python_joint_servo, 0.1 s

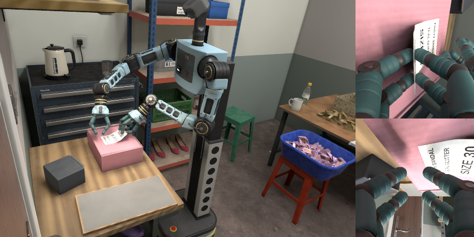R joints 67 18 -86 66 89 -47 -129, 579 27 140, 18 54 -82, -97 21 -8, 19, tips 18 -17 131, 19 18 131, -19 18 131, -19 -18 131. L joints 2 6 -48 109 -32 -76 -128, 462 27 126, 74 5 -67, 67 4 74, 0, tips 19 6 130, 19 -7 130, -19 -6 130, -19 7 130. Torso joints 910. Base. Camera 768 1182 823, -43 -78 -45, -90 43 9
right.servo_j([1.176, 0.321, -1.493, 1.147, 1.555, -0.827, -2.258])
right.gripper.move(0.019)
right.move_thumb(0.018, -0.017, 0.131)
right.move_index(0.019, 0.018, 0.131)
right.move_middle(-0.019, 0.018, 0.131)
right.move_ring(-0.019, -0.018, 0.131)
left.servo_j([0.036, 0.103, -0.837, 1.905, -0.564, -1.324, -2.227])
left.gripper.move(0.000)
left.move_thumb(0.019, 0.006, 0.130)
left.move_index(0.019, -0.007, 0.130)
left.move_middle(-0.019, -0.006, 0.130)
left.move_ring(-0.019, 0.007, 0.130)
torso.move(0.910)
base.move(0.000, 0.000, 0.000)

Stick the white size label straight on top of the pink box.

right.servo_j([1.152, 0.250, -1.506, 1.076, 1.536, -0.792, -2.257])
right.move_middle(-0.019, 0.019, 0.131)
left.servo_j([0.032, 0.100, -0.839, 1.899, -0.562, -1.329, -2.226])
left.move_thumb(0.019, 0.001, 0.128)
left.move_index(0.019, -0.001, 0.128)
left.move_middle(-0.019, 0.001, 0.127)
left.move_ring(-0.019, 0.000, 0.127)
